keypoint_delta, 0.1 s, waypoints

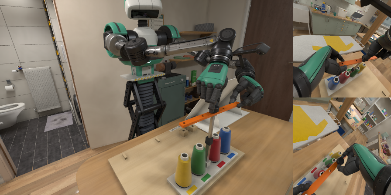R 206 195 404, 0 100 0, -63 0 -77, 14, tips 15 27 124, 15 67 125, 7 45 63, -10 42 56, -22 42 51. L 313 211 458, -75 58 -32, -39 0 92, 4, tips 17 -34 125, 16 -61 126, 7 -45 63, -10 -43 56, -22 -42 51. Base. Camera 464, -2 36 93, 100 5 0

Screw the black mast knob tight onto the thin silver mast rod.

R499500498497500514507501493t500494500i500504500m500500502r500500501l500499501 L499500500501501496498501504t500483494i502517494m500500500r500501501l501501501 B500500500
